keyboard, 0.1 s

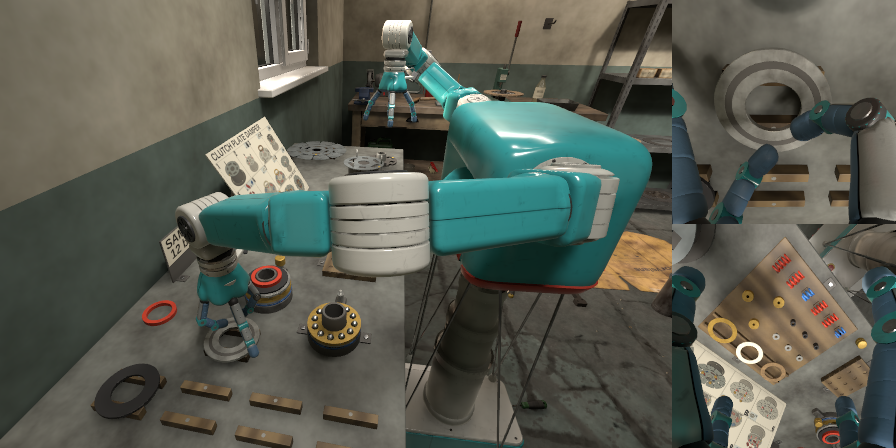R 163 214 992, 0 100 0, -12 0 -99, 126, tips 0 -72 123, 71 0 123, 0 71 123, -71 0 123. L -186 453 416, 2 100 -1, 80 -1 60, 17, tips 0 15 111, 94 0 111, 0 -15 111, -94 0 110. Camera 1366, 0 51 86, 100 -1 0

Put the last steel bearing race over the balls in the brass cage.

L> a1 f2 x1
